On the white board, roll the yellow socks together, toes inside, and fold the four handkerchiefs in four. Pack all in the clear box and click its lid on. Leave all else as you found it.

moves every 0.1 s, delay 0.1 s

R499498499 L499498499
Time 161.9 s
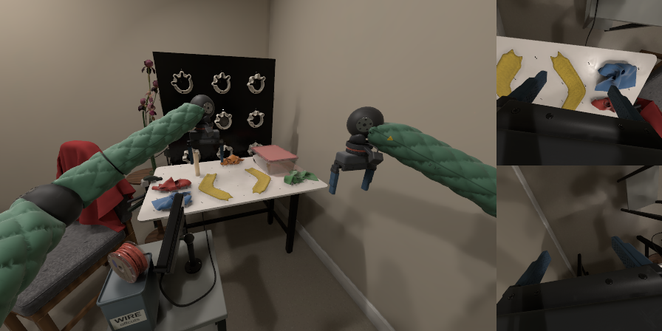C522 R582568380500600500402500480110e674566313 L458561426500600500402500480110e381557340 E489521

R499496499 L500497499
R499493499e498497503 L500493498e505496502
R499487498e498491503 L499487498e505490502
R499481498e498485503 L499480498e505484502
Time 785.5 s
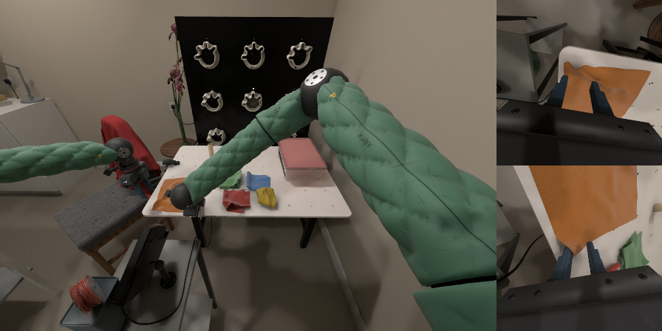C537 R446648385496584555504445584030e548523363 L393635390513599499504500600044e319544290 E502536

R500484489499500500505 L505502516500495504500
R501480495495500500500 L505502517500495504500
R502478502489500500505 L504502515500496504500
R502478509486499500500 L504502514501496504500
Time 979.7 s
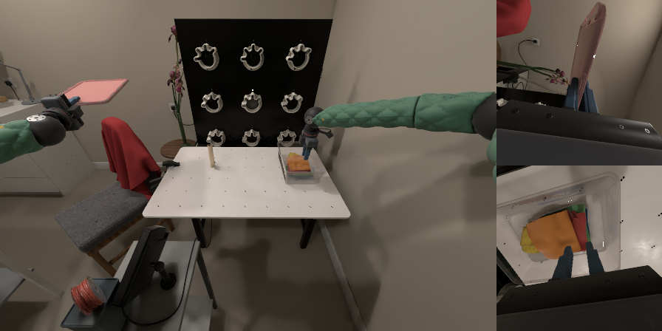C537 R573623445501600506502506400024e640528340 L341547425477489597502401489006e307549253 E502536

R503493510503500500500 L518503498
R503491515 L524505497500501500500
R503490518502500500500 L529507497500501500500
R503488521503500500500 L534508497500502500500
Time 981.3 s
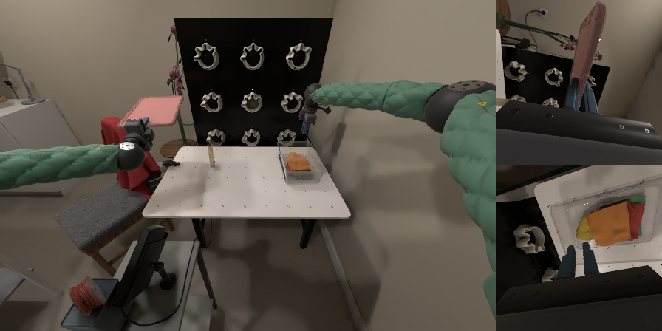C537 R577605482500598520502520402011e618529353 L406568422485489598502401489006e319543292 E502536

R503491516503500500500 L552515497e527502550
R502494513503500500500 L549513497501502500500e527503546
R502495510503500500500 L547513498e527502544
R502496507503500500500 L545513499500502501500
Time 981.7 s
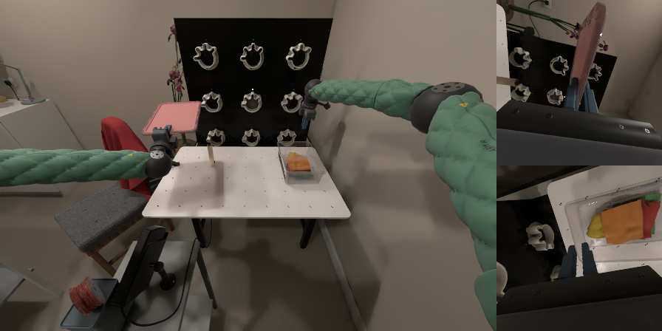C537 R578602489500597523502523403011e614530354 L425575421487488599501401488006e329543309 E502536

R502497505502500500503 L545512500
R502499504502500500500 L544513500500501500500e533508541
R501499504502500500496 L544513501e535508541
R501499503 L546513502500502500500e537507540
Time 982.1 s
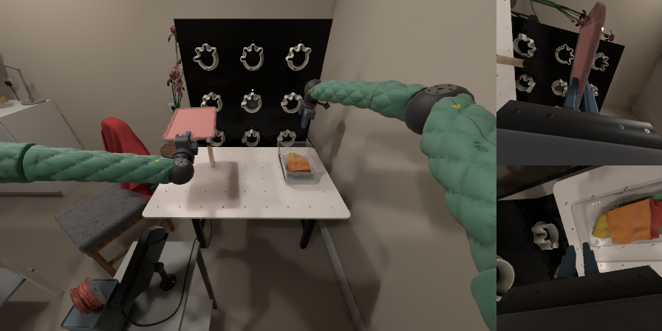C537 R578602492500597526502526403014e612531355 L443580421489489599501401489006e341545325 E502536

R500498503501500500500 L546513503e539510539
R500499502501500500500 L546515503e540512538
R501499503502500500500 L545514504500501500500e540513535
R501498503 L547514505500502500500e542513535
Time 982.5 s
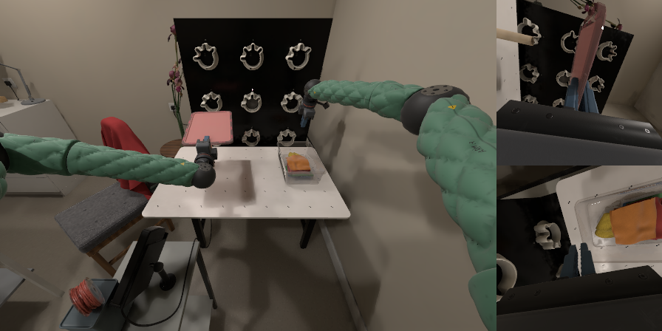C537 R578603494500596527502527404007e611532356 L461588423490489599501401489006e355549339 E502536

R501500502 L548515504e544516532
R500498502501500500503 L547513505e544516530
R500498502502500500503 L547514505500502500500e546515528
R500499501502500500503 L546515505e545518525
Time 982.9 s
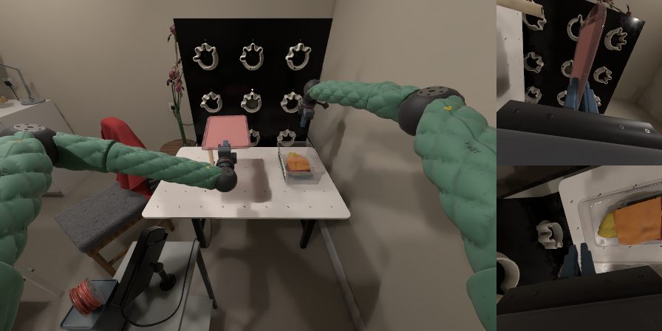C537 R578603496500596529502529404010e609533356 L483595426492490599500401490006e371553350 E502536

R500497501502500500490 L546513505e544516523
R500498501 L545514504500501500500e545517521
R500499501501500500500 L545512504500502500500e546516519
R499499500501500500500 L544513504e543518516
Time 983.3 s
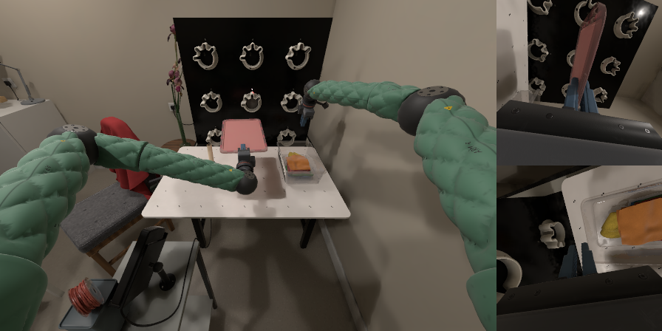C537 R578603497500595531502531405000e609533356 L499600428494490599500400490006e388558359 E502536

R499498499502500500500 L544512504500502500500e543519514
R499497499 L544512503e545517513
L544512502e543517511
R499498499501500500500 L543511502500501500500e545516510
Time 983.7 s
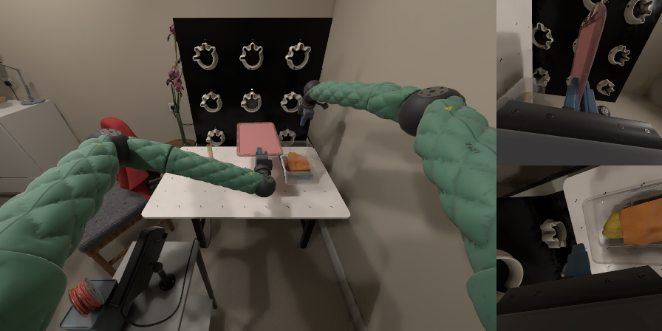C537 R577604497499595532502532405000e609533356 L519607431496490599500400490006e405564364 E502536

L545511502e545517508
L548512501499501500500e549517507
L550511501499501500500e551517505
L551511500499501500500e552518503
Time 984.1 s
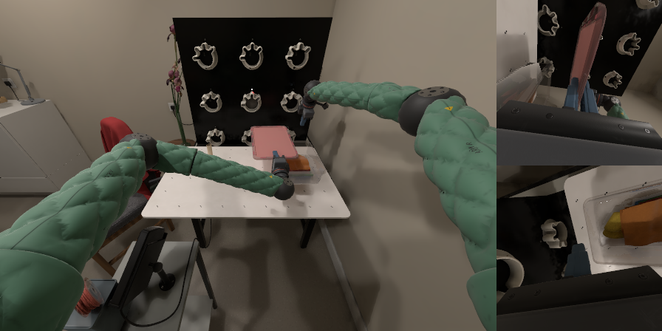C537 R577603497499594533502533406000e609533356 L539612432497492600500400492006e424569367 E502536

L550511500499501500500e550521500
L548511500499501500500e548520498
L544510501499501500500e546517497
L539508500e542514496
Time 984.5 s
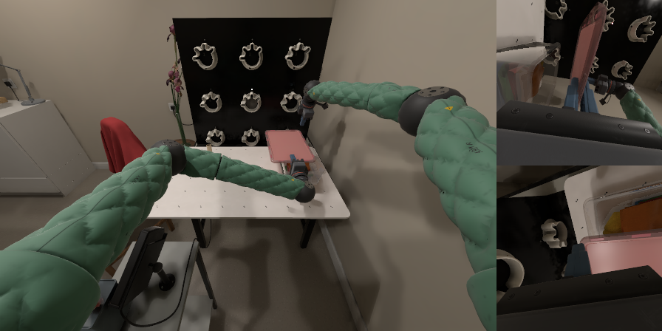C537 R577604497499594533502533406000e609533356 L557617433497493600500400493006e443576367 E502536

L533506500499501500500e535514495
L523504500e527509496
L515503499499501499500
L506500499
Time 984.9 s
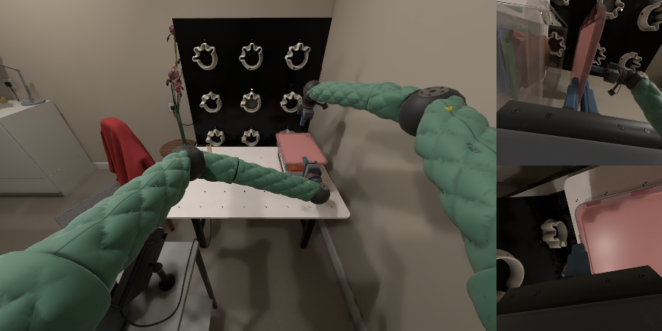C537 R577604497499594533502533406000e609533356 L569620434498495600501400495006e452578366 E502536

hold
L499498499
hold
hold
hold
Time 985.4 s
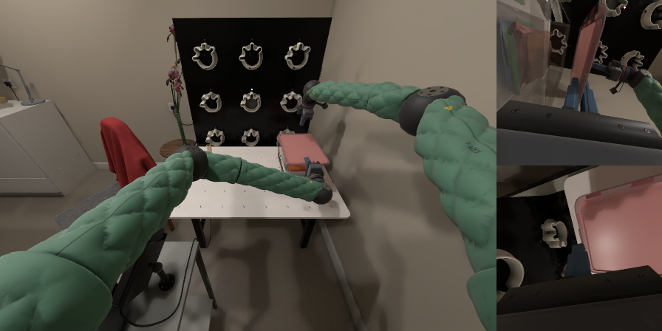C537 R577603497499594533502533406000e609533356 L570620433499496600500400496006e453578366 E502536

L498498499
L497498499
hold
hold
hold
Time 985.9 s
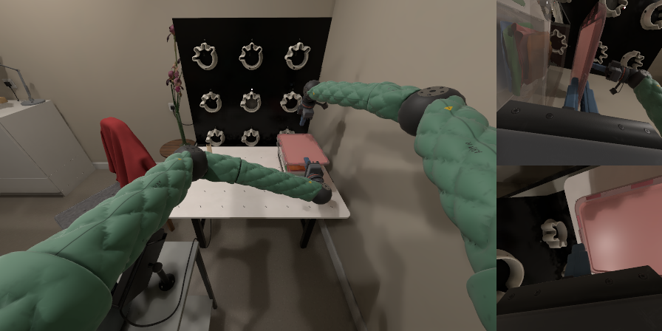C537 R577603497499594533502533406000e609533356 L570620433499496600500400496006e453578366 E502536

R496504498 L499500499500500500500
R493511497 L499501498499500500500
R489522497 L498503498498500500500
R488527497 L498504498498500500500
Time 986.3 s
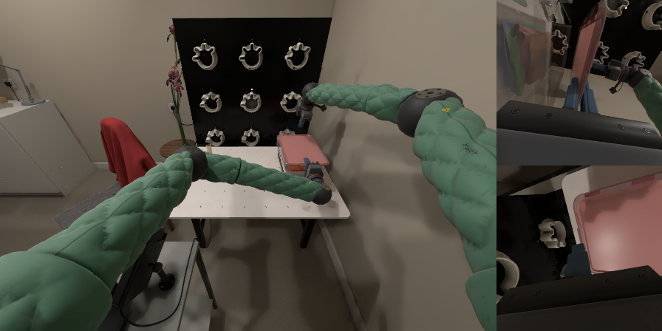C537 R574610497499594533502533406000e608535356 L570622433499498600500400498006e452579366 E502536

R487530497 L498504499498500500500
R488528497 L499504499498500500500
R490525496 L499503499
R493522496 L499502498499500500500
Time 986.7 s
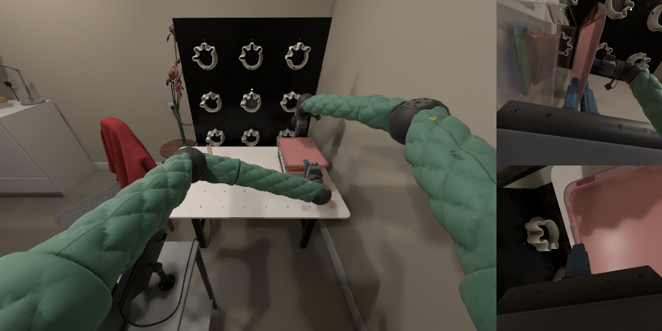C537 R570621496499594533502533406000e606541357 L570624433499501600500400501006e452580365 E502536

R495518497 L499501498499500500500
R496514497 L499500499498500500500
R497506498
R499500498 L499498499
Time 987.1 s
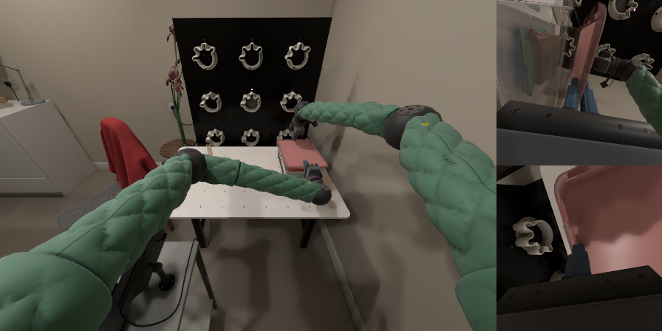C537 R569628496499594533502533406000e605544358 L569625433499503600500400503006e452581365 E502536

hold
hold
R499498499
R499499499
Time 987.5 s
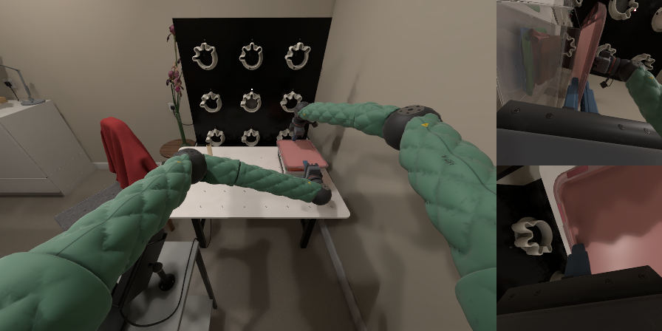C537 R569628496499594533502533406000e605544358 L569625433499503600500400503006e451581365 E502536

R498500498
R499501498
R499502498
R499502498
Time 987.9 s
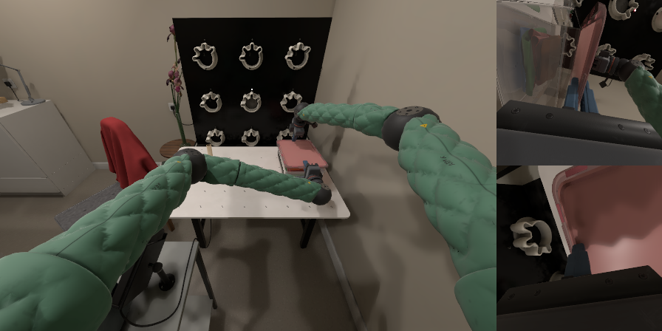C537 R569629496499594533502533406000e605545358 L569625433499503600500400503006e452581365 E502536

R499501498
hold
hold
L500497499
L500496499501500500512
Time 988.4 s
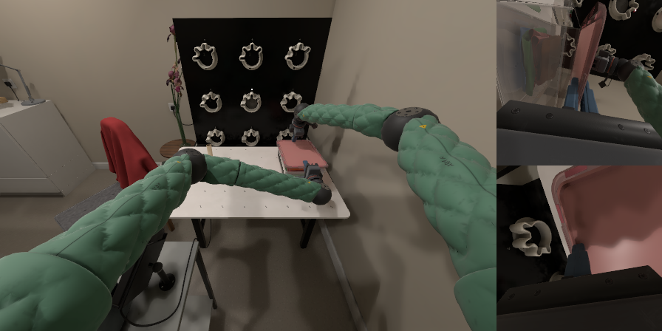C537 R569630496499594533502533406000e605545358 L570625433498504600500400504006e452581366 E502536

L500494499
L499492499
hold
hold
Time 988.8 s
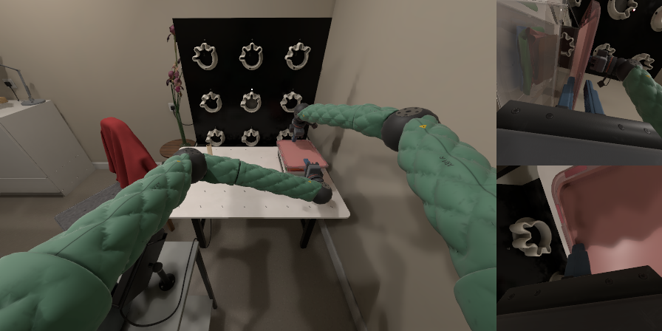C537 R569629496499594533502533406000e605545358 L570623433498503600500400503018e451580366 E502536

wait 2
L499498498
L499498497
L499499495
L499499494
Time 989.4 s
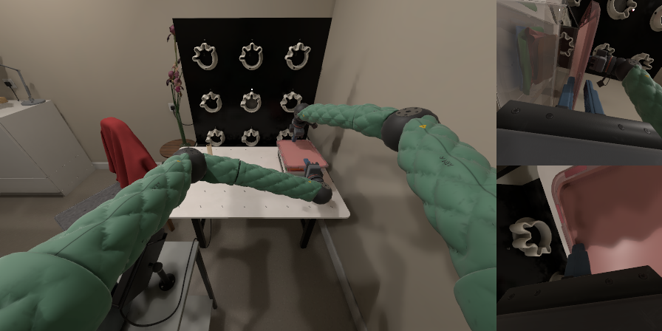C537 R569630496499594533502533406000e605545358 L570624433499503600500400503018e451580366 E502536

L499498492e504502499
L499498492
L499498492
L499499491
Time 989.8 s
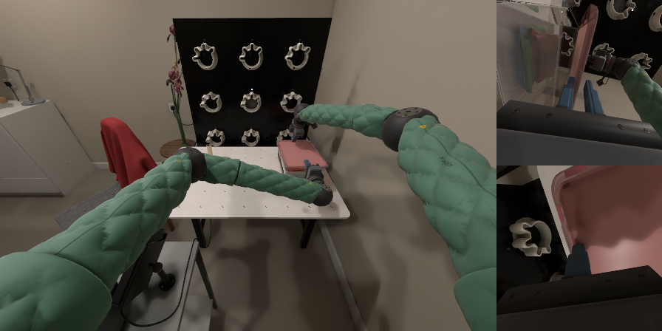C537 R569630496499594533502533406000e605546358 L570624430499503600500400503018e451580366 E502536

L500498491
R499500499 L500499491
L500499493
L499499494
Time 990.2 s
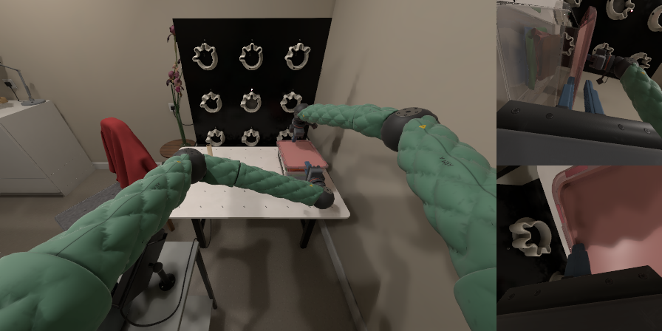C537 R569630496499594533502533406000e605546359 L570624427499503600500400503018e451581366 E502536

L499500494
L499500494
L499500495
L499500495
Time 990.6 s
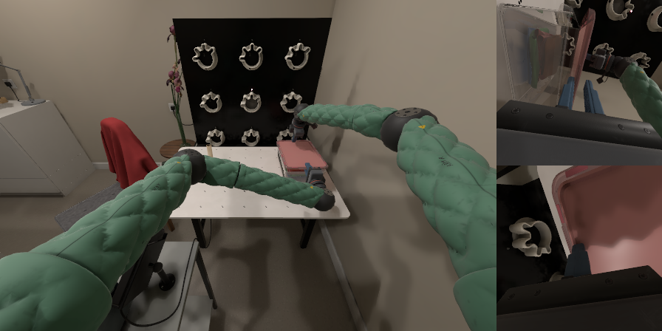C537 R569630496499594533502533406000e605546359 L570625425498503600500400503018e451581366 E502536

L499500495
L499500496
hold
hold
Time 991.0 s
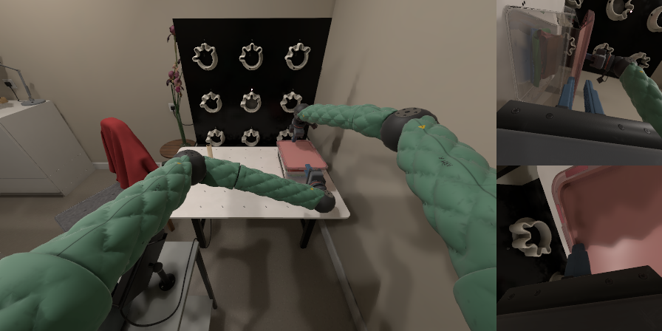C537 R569630496499594533502533406000e605546359 L570625424499503600500400503018e451582365 E502536

hold
L499499498
L499500498
L499501497
L499501497
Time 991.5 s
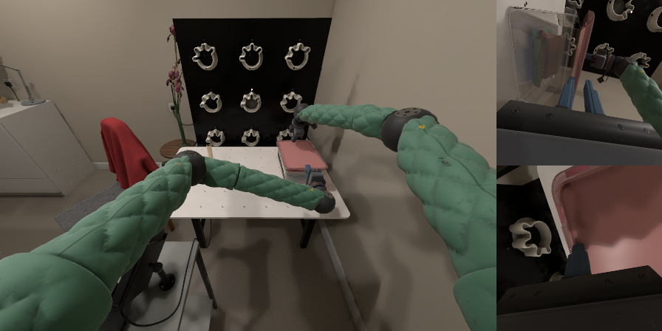C537 R569630496499594533502533406000e605546359 L570626424498503600500400503018e451582365 E502536

L499502497e505503499
L499502498
L499502499
L499502499
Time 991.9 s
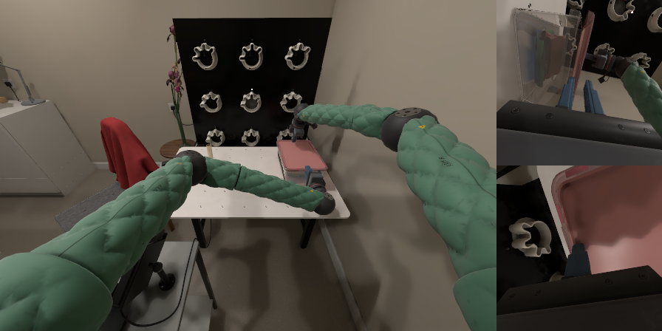C537 R569630496499594533502533406000e605546359 L570627423498503600500400503018e452582365 E502536

L499502499
L499502499
L499502499
L500503499
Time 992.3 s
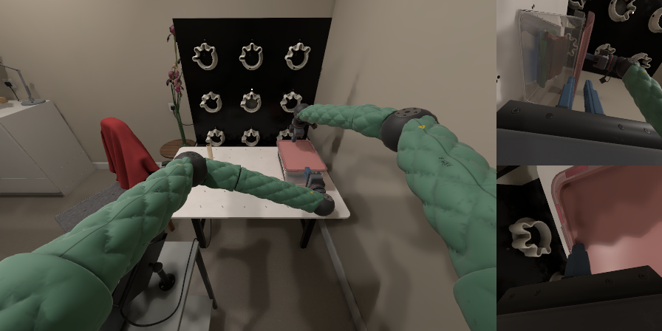C537 R569630496499594533502533406000e605546359 L570629423498503600500400503018e452583365 E502536

R499499499 L500503499
L499503499
hold
L499500499
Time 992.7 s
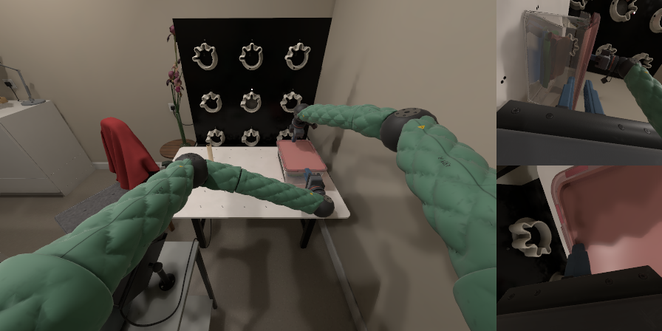C537 R569630496499594533502533406000e604546359 L570631423498503600500400503018e452585365 E502536

hold
hold
hold
R499495498
R499491497
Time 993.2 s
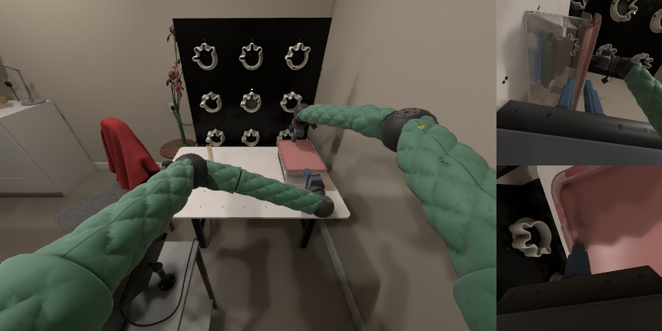C537 R569630496499594533502533406000e605546359 L570631423498503600500400503018e452585365 E502536

R499488495
R499487492499500500500 L499498499
R499490486496500500500
R498494477491500500500
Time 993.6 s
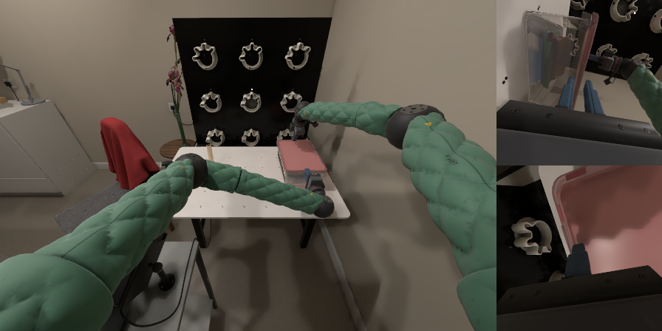C537 R569626492499596529502529404000e607543357 L570631423498503600500400503018e452585364 E502536

R499497467489500499500
R499498460488500499500
R501497455488500500500e509497497
R499497454488500500500
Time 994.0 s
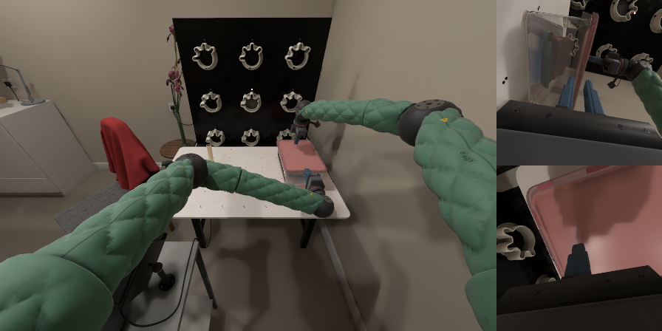C537 R569626478500599515502515401000e614538354 L570631423498503600500400503018e452585364 E502536

R500497460488500500500
R498498468488500500500
R499501477
R498503484497500500500
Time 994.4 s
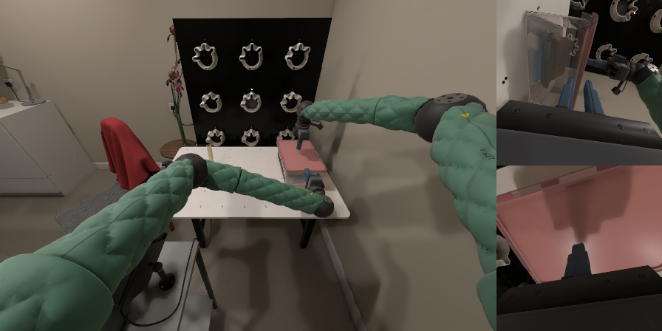C537 R569626466500600502502502400000e619535352 L570631423498503600500400503018e452585365 E502536

R499504489
R499503493
R500501496
hold
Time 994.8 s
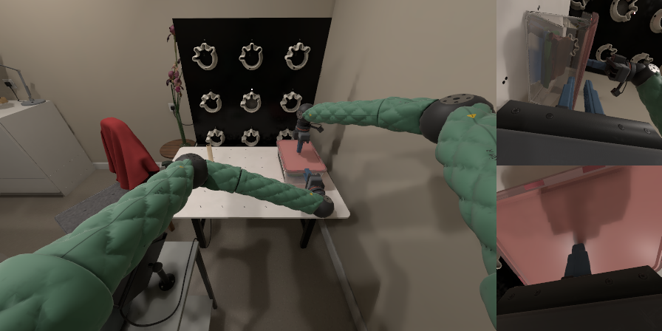C537 R569628463500600501502501400000e621535351 L570631423498503600500400503018e452585365 E502536

R499498498
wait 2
R499498499
R498498499
R497498499
R497498499
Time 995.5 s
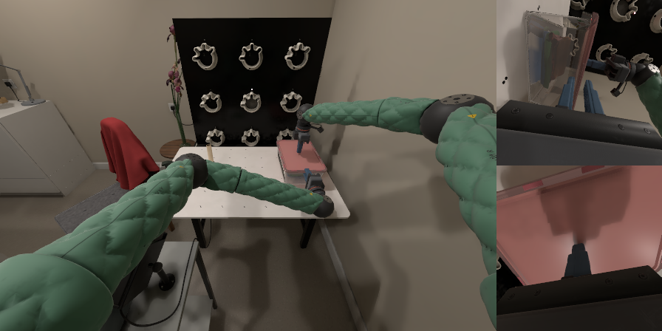C537 R569628463500600501502501400000e621535351 L570631423498503600500400503018e452585365 E502536

hold
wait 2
R499499499
R499501499
R499502499
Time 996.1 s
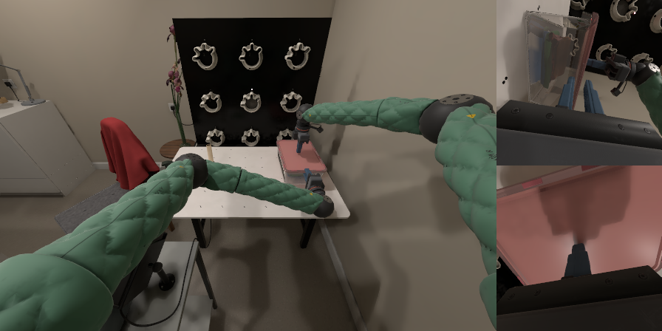C537 R569629463500600501502501400000e621536351 L570631423498503600500400503018e452585365 E502536

R499503498
R499503498
R499503499
R500503499
